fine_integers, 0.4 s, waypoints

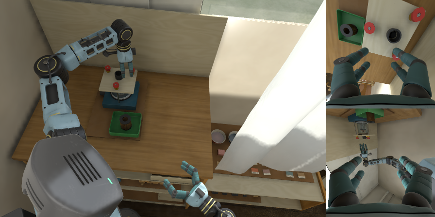R 356 38 220, -25 97 0, -97 -25 0, 80, tips 19 -48 131, 19 48 131, -19 48 131, -19 -48 131. L 413 570 261, 1 0 -100, 32 95 0, 50, tips 19 33 131, 19 -33 131, -19 -33 131, -19 33 131. Base. Camera 137 -150 1052, 33 46 -82, 86 -51 5
35640,3796,22039,-13960,10810,13963,7999,1864,-4785,13066,1857,4833,13116,-1857,4810,13090,-1857,-4820,13118,41312,56982,26100,5037,30959,41,5045,1886,3322,13077,1857,-3343,13099,-1857,-3313,13118,-1857,3312,13117,0,0,0

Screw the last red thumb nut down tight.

35708,3803,22021,-13952,10823,13961,8001,1863,-4829,13061,1857,4856,13111,-1857,4844,13087,-1857,-4877,13111,38096,53584,27140,-288,31430,-8,5021,1852,3350,13096,1857,-3336,13106,-1857,-3315,13124,-1857,3311,13103,3,0,-4
